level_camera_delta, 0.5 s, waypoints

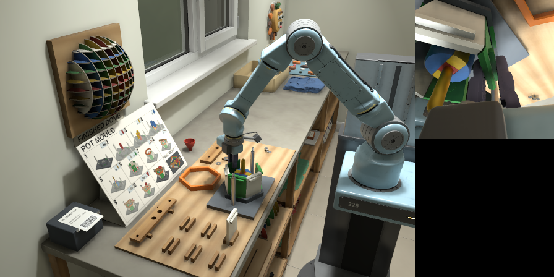R 79 673 1115, 1 100 0, -57 0 82, 14. Base. Camera 784, -1 45 89, 100 2 0

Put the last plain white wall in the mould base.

R501479496500500500515 B500500500
